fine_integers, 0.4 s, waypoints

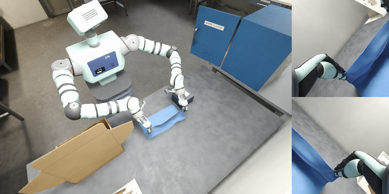R 550 33 107, 20 7 -98, 98 2 21, 0, tips 12 35 105, 18 43 106, 3 41 105. L 560 287 104, 21 -6 -98, -96 19 -21, 0, tips 11 -33 106, 17 -42 105, 3 -41 106. Base. Camera 884 -138 925, -54 28 -79, 54 84 -7
54968,3321,10664,21095,21764,2958,0,1165,3464,10541,1765,4276,10568,280,4059,10533,56029,28692,10412,-19115,23230,-2706,0,1120,-3318,10594,1690,-4202,10537,296,-4111,10637,0,0,0

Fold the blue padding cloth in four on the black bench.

52853,3351,9244,21286,21918,2691,0,1403,4818,10090,1675,3445,10276,341,3691,10342,54166,28984,8968,-19293,22846,-2547,0,1401,-5165,10091,1638,-3195,10172,374,-3543,10351,-2,-19,0
